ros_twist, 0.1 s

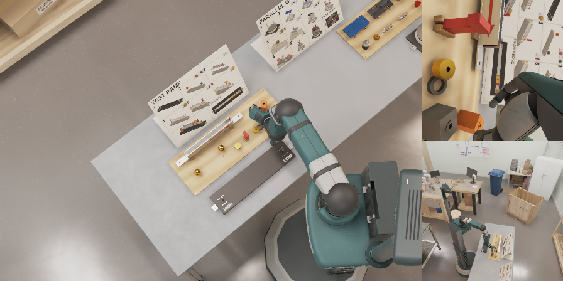R 263 -537 67, -29 -64 -72, 91 -41 0, 28, tips 15 17 124, 16 77 125, 6 44 75. Base. Camera 360 371 2363, 6 -32 -95, -100 5 -8

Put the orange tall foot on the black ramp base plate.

twist: {linear: {x: 0.000, y: -0.009, z: -0.009}, angular: {x: 0.00, y: 0.00, z: 0.00}}
gripper: {position: 0.027}
thumb: {thumb_x: 0.000, thumb_y: 0.021, thumb_z: 0.000}
index: {index_x: -0.002, index_y: -0.030, index_z: -0.005}
middle: {middle_x: 0.000, middle_y: 0.000, middle_z: 0.000}
cmd_vel: {linear: {x: 0.000, y: 0.000}, angular: {z: 0.00}}
